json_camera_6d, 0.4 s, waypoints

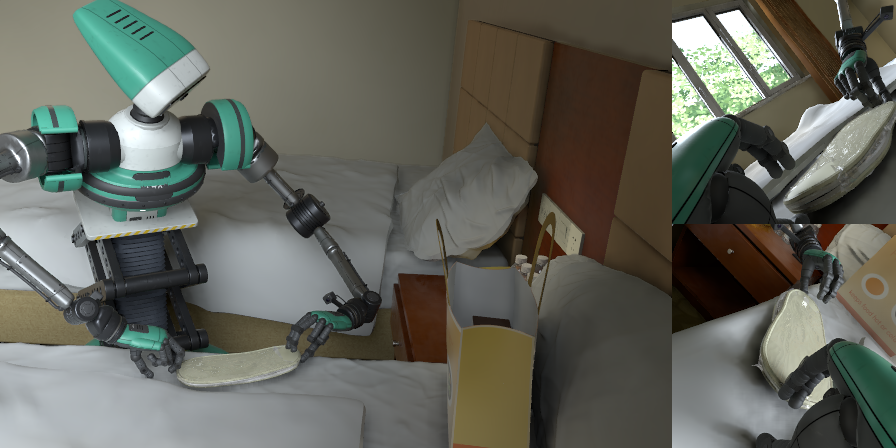R -374 312 1441, 19 90 40, 93 -29 22, 33, tips 18 22 124, 15 72 126, 4 68 120, -10 40 66, -22 39 60. L -84 286 1514, -56 76 -31, 41 59 70, 40, tips 15 -19 124, 24 -74 125, 7 -74 125, -10 -40 66, -21 -39 60. Camera 819, 5 -94 -34
{"right": {"position": [-0.374, 0.312, 1.441], "rotation": [-0.310, -0.329, 0.892, 0.933, -0.288, 0.218], "gripper": 0.033, "thumb": [0.018, 0.022, 0.124], "index": [0.015, 0.072, 0.126], "middle": [0.004, 0.068, 0.120], "ring": [-0.010, 0.040, 0.066], "little": [-0.022, 0.039, 0.060]}, "left": {"position": [-0.084, 0.286, 1.514], "rotation": [-0.720, -0.265, 0.642, 0.408, 0.587, 0.699], "gripper": 0.040, "thumb": [0.015, -0.019, 0.124], "index": [0.024, -0.074, 0.125], "middle": [0.007, -0.074, 0.125], "ring": [-0.010, -0.040, 0.066], "little": [-0.021, -0.039, 0.060]}}

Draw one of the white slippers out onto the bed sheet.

{"right": {"position": [-0.374, 0.318, 1.442], "rotation": [-0.312, -0.326, 0.892, 0.929, -0.302, 0.215], "gripper": 0.036, "thumb": [0.015, 0.022, 0.124], "index": [0.015, 0.072, 0.125], "middle": [0.004, 0.073, 0.125], "ring": [-0.010, 0.040, 0.066], "little": [-0.021, 0.039, 0.059]}, "left": {"position": [-0.083, 0.283, 1.513], "rotation": [-0.719, -0.268, 0.641, 0.407, 0.586, 0.701], "gripper": 0.040, "thumb": [0.015, -0.019, 0.124], "index": [0.024, -0.074, 0.125], "middle": [0.007, -0.075, 0.125], "ring": [-0.010, -0.040, 0.066], "little": [-0.021, -0.039, 0.060]}}
